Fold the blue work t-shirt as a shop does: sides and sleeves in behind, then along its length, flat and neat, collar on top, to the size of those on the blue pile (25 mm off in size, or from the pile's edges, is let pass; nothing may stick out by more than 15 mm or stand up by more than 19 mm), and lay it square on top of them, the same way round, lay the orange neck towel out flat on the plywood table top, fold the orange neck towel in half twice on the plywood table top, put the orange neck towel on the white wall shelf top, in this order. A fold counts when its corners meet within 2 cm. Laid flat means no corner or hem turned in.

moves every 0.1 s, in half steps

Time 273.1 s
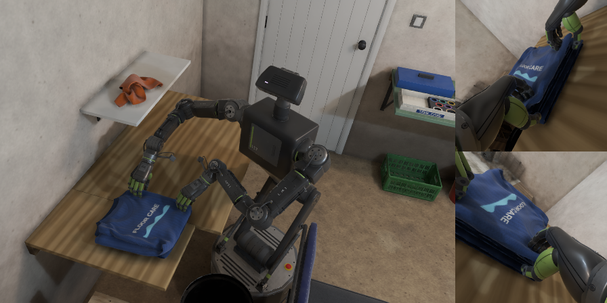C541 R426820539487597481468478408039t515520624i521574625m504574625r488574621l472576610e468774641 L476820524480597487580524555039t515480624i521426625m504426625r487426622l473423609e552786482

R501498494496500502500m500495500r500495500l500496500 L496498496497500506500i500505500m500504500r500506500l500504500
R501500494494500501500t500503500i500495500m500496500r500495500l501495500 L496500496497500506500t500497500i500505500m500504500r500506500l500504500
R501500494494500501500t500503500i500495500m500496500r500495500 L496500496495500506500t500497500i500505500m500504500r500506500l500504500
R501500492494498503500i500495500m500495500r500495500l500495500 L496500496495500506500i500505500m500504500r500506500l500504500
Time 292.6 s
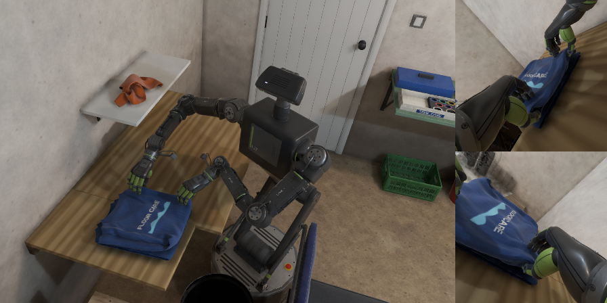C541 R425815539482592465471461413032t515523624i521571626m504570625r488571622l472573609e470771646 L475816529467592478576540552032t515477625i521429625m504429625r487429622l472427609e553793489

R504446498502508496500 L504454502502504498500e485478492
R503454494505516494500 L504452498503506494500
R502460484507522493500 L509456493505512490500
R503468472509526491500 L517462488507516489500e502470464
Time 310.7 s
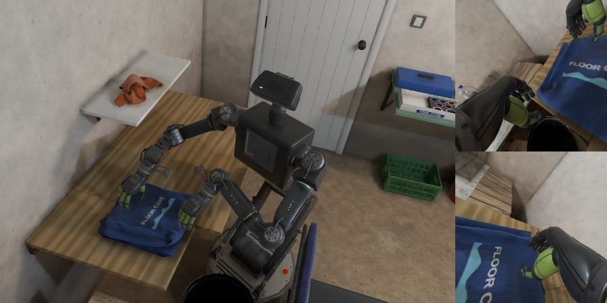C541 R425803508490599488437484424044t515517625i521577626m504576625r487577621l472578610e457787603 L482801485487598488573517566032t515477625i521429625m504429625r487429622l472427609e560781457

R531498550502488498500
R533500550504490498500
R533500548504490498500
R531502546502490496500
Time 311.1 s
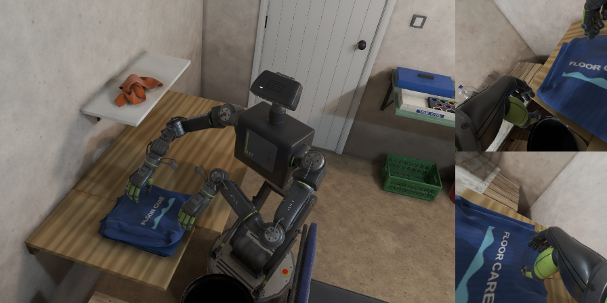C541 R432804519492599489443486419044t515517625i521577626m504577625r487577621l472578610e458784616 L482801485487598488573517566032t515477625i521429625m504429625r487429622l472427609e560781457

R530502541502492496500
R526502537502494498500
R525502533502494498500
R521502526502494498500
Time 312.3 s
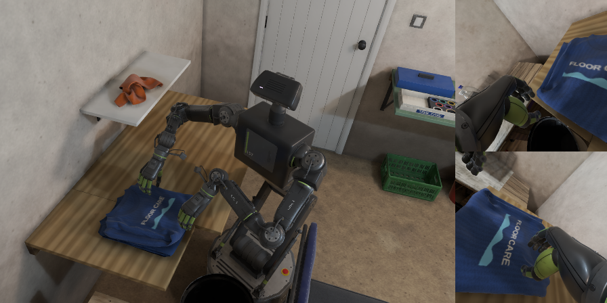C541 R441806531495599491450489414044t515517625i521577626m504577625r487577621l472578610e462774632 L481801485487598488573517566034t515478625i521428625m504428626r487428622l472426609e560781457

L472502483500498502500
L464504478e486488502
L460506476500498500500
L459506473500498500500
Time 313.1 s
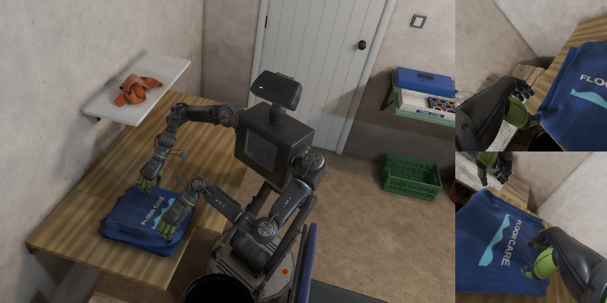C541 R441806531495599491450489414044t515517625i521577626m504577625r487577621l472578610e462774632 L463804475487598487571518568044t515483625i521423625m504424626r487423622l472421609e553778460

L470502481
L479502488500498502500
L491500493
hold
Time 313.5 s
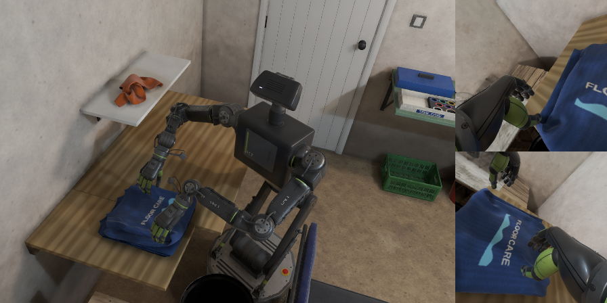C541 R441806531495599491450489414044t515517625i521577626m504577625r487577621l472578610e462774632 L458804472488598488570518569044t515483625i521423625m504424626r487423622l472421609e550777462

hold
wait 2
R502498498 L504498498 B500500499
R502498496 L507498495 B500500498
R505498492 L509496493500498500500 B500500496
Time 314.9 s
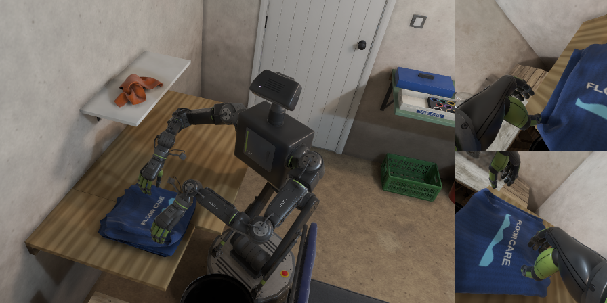C541 R441806531495599491450489414044t515517625i521577626m504577625r487577621l472578610e464781630 L458804471487598488570518569044t515483625i521423625m504424626r487423622l472421609e549777458

R509498469500492500500 L525498473500492500500 B500500482
R512498465500492500500 L527498471500492500500 B500500480
R512498463500492500500 L530498469500492500500 B500500479
R512496461500492502500 L530498469500492500500 B500500479
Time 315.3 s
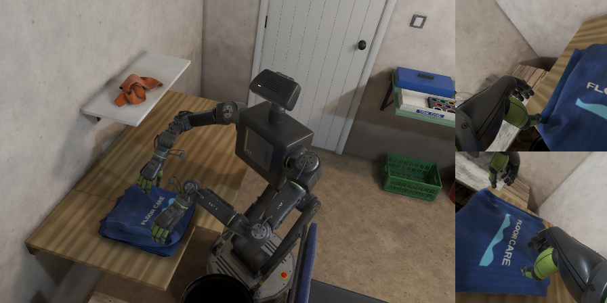C541 R441806531495599491450490414044t515517625i521577626m504577625r487577621l472578610e466785628 L458804471487598488570518569044t515483625i521423625m504424626r487423622l472421609e547778456

R512498461500492500500 L530498465500490500500 B500500478
R513498459500490500500 L532498465500490500500e524498479 B500500477
R513498459500490500500 L532498465500492500500e525494477 B500500476
R513498457500490500500 L532498463500490500500 B500500476
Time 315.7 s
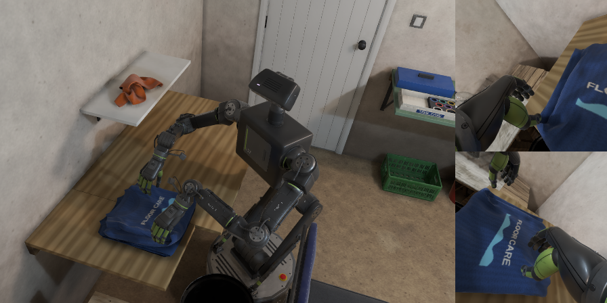C541 R441806531495599491450490414044t515517625i521577626m504577625r487577621l472578610e469788626 L458804471487598488570518569044t515483625i521423625m504424626r487423622l472421609e545778453

R513498457500490500500 L534498464500490500500 B500500476
R513498457500490500500 L534498464500490500500 B500500476
R515498457500490502500 L534498464500490500500 B500500476
R513498457498490502500 L534498464500490500500 B500500475
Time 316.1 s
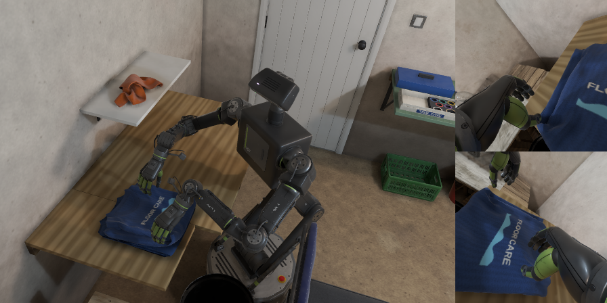C541 R441806531495600491451490414044t515517625i521577626m504577625r487577621l472578610e472790625 L458804471487598488570518569044t515483625i521423625m504424626r487423622l472421609e544778450

R513496457498492500500 L532498463500490500500 B500500476
R513498457500492500500 L532498465500490500500 B500500476
R513498459500490500500 L532498465500492500500 B500500477
R512498461500490500500 L530498465500492500500 B500500477
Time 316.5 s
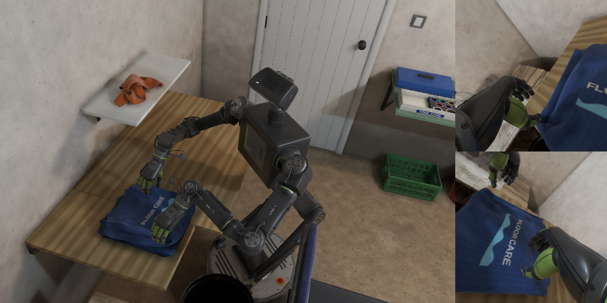C541 R441806531495599491450490414044t515517625i521577626m504577625r487577621l472578610e474791624 L458804471487598488570518569044t515483625i521423625m504424626r487423622l472421609e542779448

R512496461500492500500 L530498467500490500500e522494482 B500500478
R512498463500492500500 L529498471500492500500e522492482 B500500479
R510498465498492500500 L527498471500492500500 B500500480
R510498467498492500500 L525498473500492500500 B500500481
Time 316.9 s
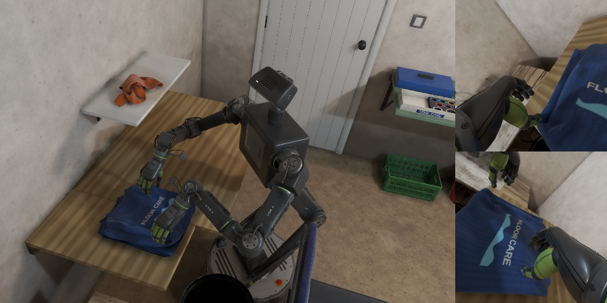C541 R441806531495599491450490414044t515517625i521577626m504577625r487577621l472578610e477791623 L458804471487598488570518569044t515483625i521423625m504424626r487423622l472421609e540778446

R509498471500492500500 L523498474500492500500 B500500483
R509498473500494500500 L523498476500494500500 B500500484
R509498473500494502500 L521498478498494498500 B500500485
R507498477500494502500 L518496480498494498500 B500500486
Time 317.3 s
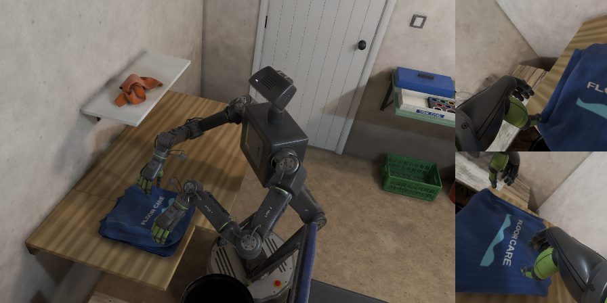C541 R441806531495599491450490414044t515517625i521577626m504577625r487577621l472578610e479791622 L459804471487598487570518569044t515483625i521423625m504424626r487423622l472421609e538778444

R506498481500496500500 L516496484500496500500 B500500488
R506498485500496500500 L514498485500496500500 B500500490
R506498487 L511498487500496500500 B500500491
R505498489500498500500 L511498491 B500500493
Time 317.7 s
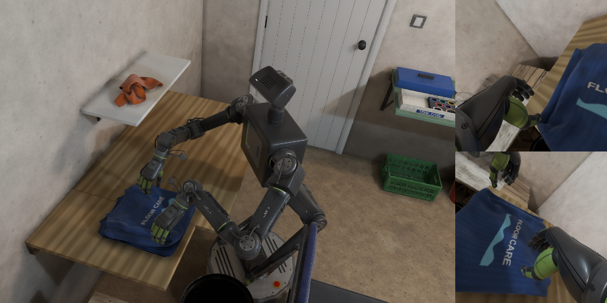C541 R441806531495599491450490414044t515517625i521577626m504577625r487577621l472578610e480791622 L458804471488598488570518569044t515483625i521423625m504424626r487423622l472421609e537778443

R505498492 L509498493500498500500 B500500495
R502498496 L506498497 B500500497
R502498498
R502496500498498500500 L502498500
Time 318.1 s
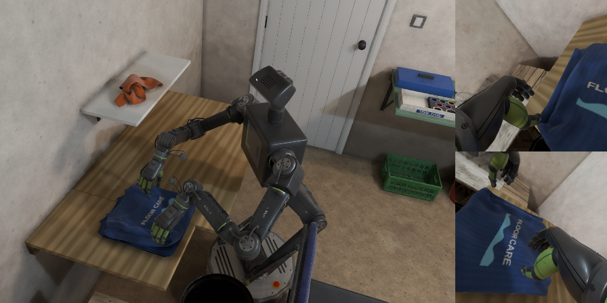C541 R441806531495599491450490414044t515517625i521577626m504577625r487577621l472578610e480791621 L458804471488598488570518569044t515483625i521423625m504424626r487423622l472421609e537778443

hold
R502498502500500500500
hold
hold
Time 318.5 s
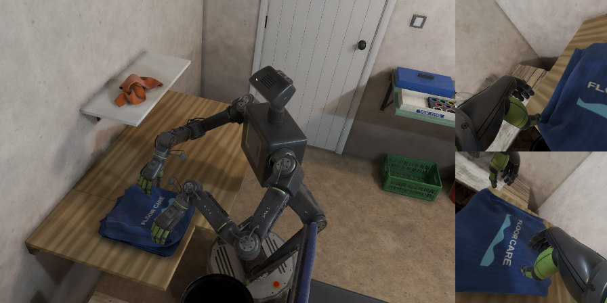C541 R441806531495599491450490414044t515517625i521577626m504577625r487577621l472578610e480791622 L458804471488598488570518569044t515483625i521423625m504424626r487423622l472421609e537778443

R510500503 L493500505500498500500
R519502506500498500500 L485500508500494500500
R529504511500496500500 L476502514500492500500
R537506514498494500500 L468504519500490500500
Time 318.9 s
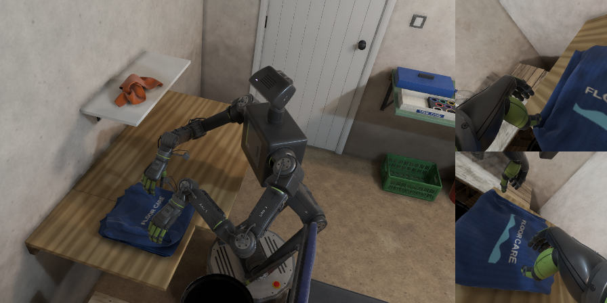C541 R445807532495599491452490413044t515517625i521577626m504577625r487577621l472578610e481792623 L454805473488599487567517572044t515483625i521423625m504424626r487423622l472421609e534779446

R542508517498494500500 L462506520500488500500
R544508517500494500500 L459506522500488500500
R545508515500492500500 L459504522500488500500
R547506515500492502500 L459506522500488500500
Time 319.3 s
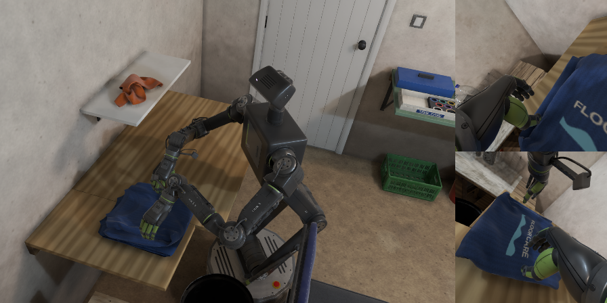C541 R455809535495599490457489411044t515517625i521577626m504577625r487577621l472578610e485795629 L445807477490599487560516578044t515483625i521423625m504424626r487423622l472421609e525780454

R547508515500494500500 L460506520500486500500
R545508515498494500500 L462506520500486500500
R543508515498494500500 L464506518500488500500
R541506513500494500500 L466504516500490502500
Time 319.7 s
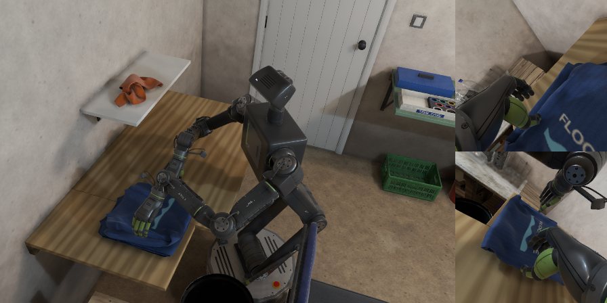C541 R464811538495599489461488409044t515517625i521577626m504577625r487577621l472578610e489797634 L436809481492599486552516584044t515483625i521423625m504424626r487423622l472421609e516779464

R533504508500494500500 L472502513500492502500
R523502507 L481502510502494500500
R514500504500498500500 L491500505
hold
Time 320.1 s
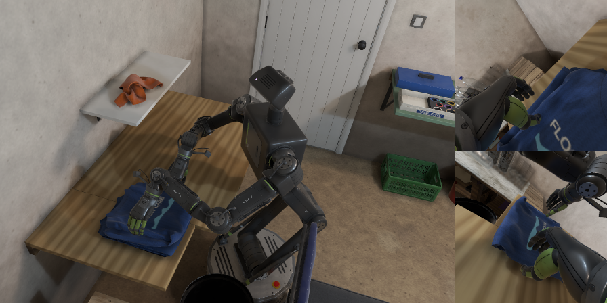C541 R468812540495599488463487408044t515517625i521577626m504577625r487577621l472578610e491797636 L433809483492599487549515586044t515483625i521423625m504424626r487423622l472421609e513778469

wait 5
R500500502
hold
R502498500
hold
hold
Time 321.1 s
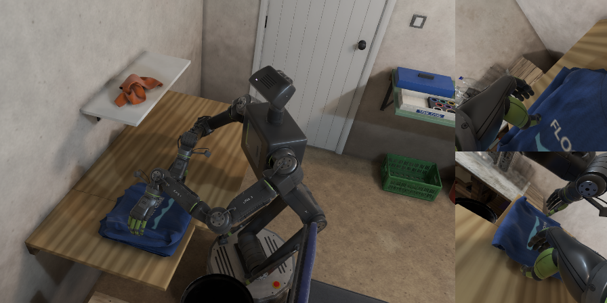C541 R468812540495599488463488408044t515517625i521577626m504577625r487577621l472578610e491797637 L433809483492599487550515586044t515483625i521423625m504424626r487423622l472421609e513778469

Re491488505
Re476466517
Re467452523
Re467448523
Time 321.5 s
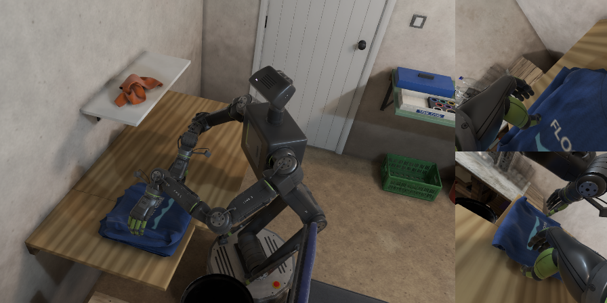C541 R468812540495599489463488408044t515517625i521577626m504577625r487577621l472578610e487791640 L433809483492599487549515586044t515483625i521423625m504424626r487423622l472421609e513778469

Re470446519
Re472446517
Re476450514
R500498500
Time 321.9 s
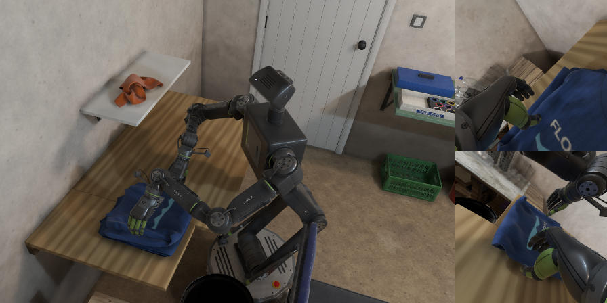C541 R468812540495599489463488408044t515517625i521577626m504577625r487577621l472578610e481780643 L433809483492599487550515586044t515483625i521423625m504424626r487423622l472421609e513778469

hold
hold
hold
R504500500496500502500 L502500500
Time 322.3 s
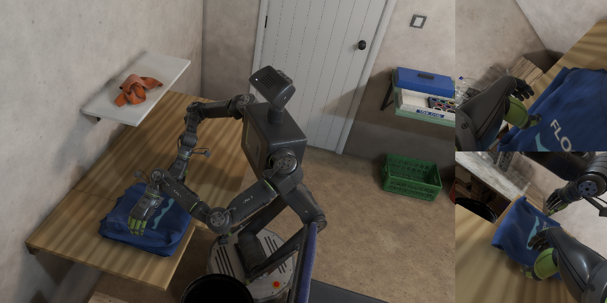C541 R468812540496599488463487408044t515517625i521577626m504577625r487577621l472578610e481779643 L433809483492599487550515586044t515483625i521423625m504424626r487423622l472421609e513778469

R504504500494500503500 L502504500
R502508502489500505500 L502508498502502498500
R504510502487500505500 L502512498504504496500
R504512502485500506500 L502514498506504497500
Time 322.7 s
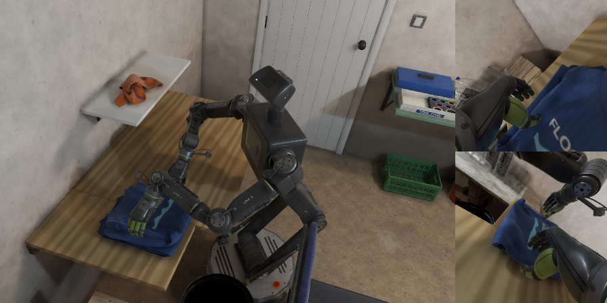C541 R468814540492598480464479409044t515517625i521577626m504577625r487577621l472578610e484781647 L433812483494599489551513585044t515483625i521423625m504424626r487423622l472421609e513779469

R504514502485500506500 L502514498506504499500e503500494
R506514503485500506500 L502512498504504498500
R506514503485500506500 L502512500504504498500
R504514502485500506500 L502512500504502496500
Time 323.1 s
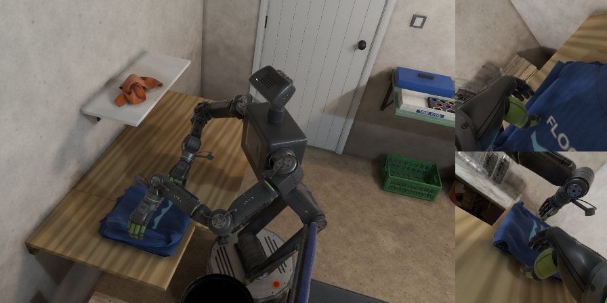C541 R468817540488594469465467412044t515517625i521577626m504577625r487577621l472578610e490784652 L433815483495600493554509584044t515483625i521423625m504424626r487423622l472421609e514780468

R504514502485500506500 L502510498504502496500
R504510502489500505500 L500508498504504498500
R504506502492500503500 L502508498
hold
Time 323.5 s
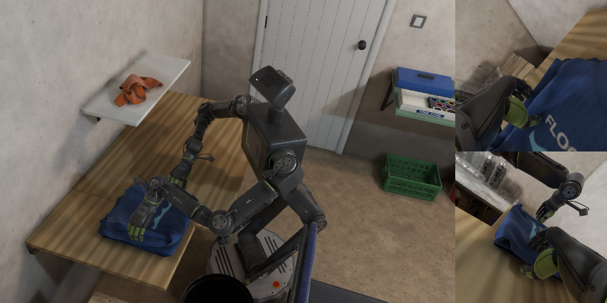C541 R468820540485591462466459415044t515517625i521577626m504577625r487577621l472578610e494786655 L433817483497600495555506583044t515483625i521423625m504424626r487423622l472421609e515780468

hold
hold
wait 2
R504502498496500504500
R506504501491500505500
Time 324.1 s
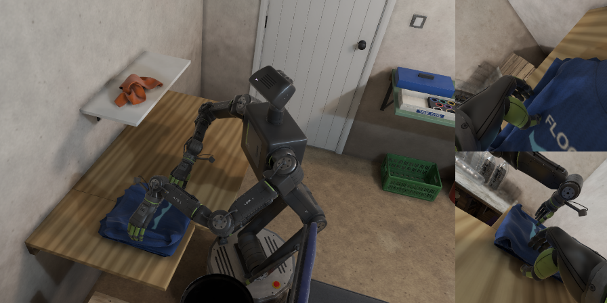C541 R469820540484590460466457416044t515517625i521577626m504577625r487577621l472578610e495787655 L433817483497600495555506583044t515483625i521423625m504424626r487423622l472421609e515780468

R508504501485500506500 L502500498502500500500
R508504503483500506500 L502502498
R508508503483500506500
R506508501481500508500 L502500500
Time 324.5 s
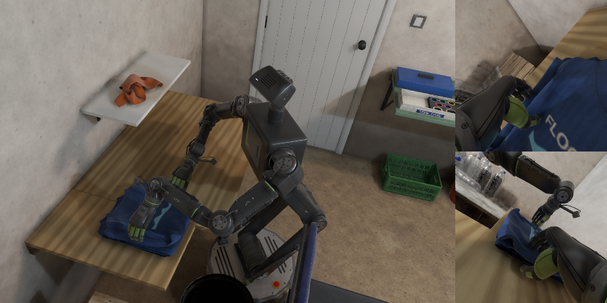C541 R469821540480584449469445422044t515517625i521577626m504577625r487577621l472578610e502790658 L433818483497600496555505583044t515483625i521423625m504424626r487423622l472421609e515781468

R508506499483500506500 L502500500500502498500
R508504499489500505500
R504500498494500503500 L502498498500500500500
R502498500
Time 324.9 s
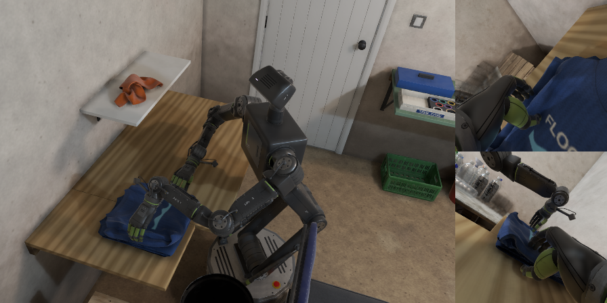C541 R470822540477579443470438427044t515517625i521577626m504577625r487577621l472578610e507794659 L433818483498600496556505583044t515483625i521423625m504423626r487423622l472421609e515781468

hold
hold
R502496496t500505500i500494500m500496501r500495500l500497500 L504498502t500493500i500504500m500505500r500505500l500505500
R501496494 L506498505
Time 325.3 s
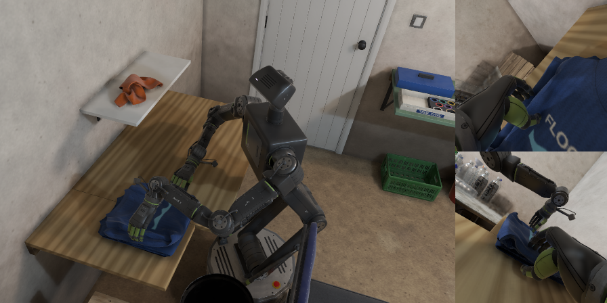C541 R470822540477579443470438427040t515520625i521574626m504575625r487574622l472577610e508794659 L433818483497600496556505583039t515480625i521425625m504426626r487425622l472424609e515781468

R501494494t500505500i500494500m500495500r500495500l500497500 L506500505i500505500m500505500r500505500l500505500
R501494494t500505500i500494500m500494500r500495500l500496500 L506500505t500495500i500504500m500506500r500505500l500505500
R501494494t500505500i500494500m500494500r500495500l500496500 L506498505t500496500i500504500r500505500l500505500
R500494496t500505500i500493500m500495500r500495500l500496500 L506498505t500495500i500504500m500506500r500505500l500505500
